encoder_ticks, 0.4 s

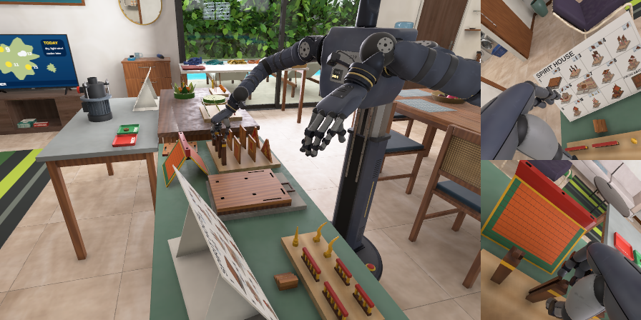R joints -1 72 -26 117 26 -56 66, 447 -397 132, 0 0 -100, 96 -28 0, 21, tips 15 22 124, 15 72 125, 6 43 75, -10 40 66, -22 39 60. L joints 73 67 -60 111 65 -78 42, 549 320 382, 0 0 -100, -100 0 0, 96, tips 15 12 123, 21 -106 124, 4 -106 125, -13 -107 122, -28 -104 102. Torso joints 763. Base. Camera 1028 725 632, -47 -76 -44, -85 52 1
2040,2867,1748,3375,2346,1416,2797,21,15,22,124,15,72,125,6,43,75,-10,40,66,-22,39,60,2880,2809,1370,3315,2783,1157,2522,96,15,12,123,21,-106,124,4,-106,125,-13,-107,122,-28,-104,102,763,0,0,2048

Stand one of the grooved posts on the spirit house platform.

2039,2867,1749,3376,2345,1415,2799,14,15,27,124,15,68,125,6,43,74,-10,40,66,-21,39,59,2880,2809,1370,3315,2783,1157,2522,96,15,12,123,21,-106,124,4,-106,125,-13,-107,122,-28,-104,102,763,0,0,2048
